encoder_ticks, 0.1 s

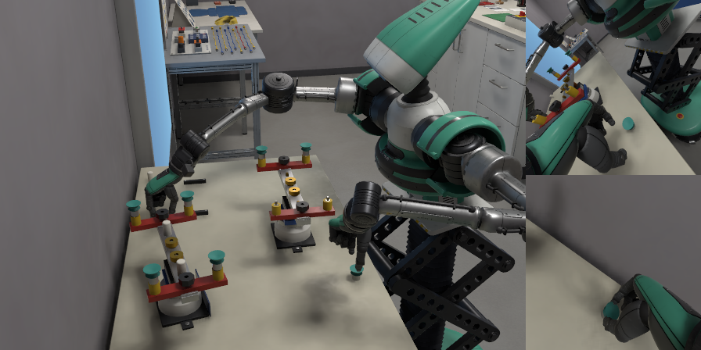R joints 107 23 -109 62 72 -56 59, 723 -143 29, -1 0 -100, 99 -17 -1, 9, tips 15 29 124, 16 61 125, 6 43 70, -10 40 62, -21 39 56. L joints 81 93 -67 123 128 -79 -71, 343 272 87, 0 0 -100, 16 99 0, 29, tips 15 -16 124, 15 -77 125, 7 -43 74, -10 -40 66, -21 -39 59. Torso joints 197. Base. Camera 788 1196 786, -23 -87 -44, -96 27 -3
3269,2309,804,2753,2868,1416,2722,9,15,29,124,16,61,125,6,43,70,-10,40,62,-21,39,56,2970,3105,1283,3449,3501,1145,1236,29,15,-16,124,15,-77,125,7,-43,74,-10,-40,66,-21,-39,59,197,0,0,2048

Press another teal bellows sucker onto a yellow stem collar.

3298,2322,818,2788,2872,1382,2728,0,19,62,110,22,29,109,6,43,67,-10,40,59,-21,39,55,2970,3106,1283,3450,3501,1145,1235,29,16,-16,124,15,-77,125,7,-43,74,-10,-40,66,-21,-40,59,197,0,0,2048
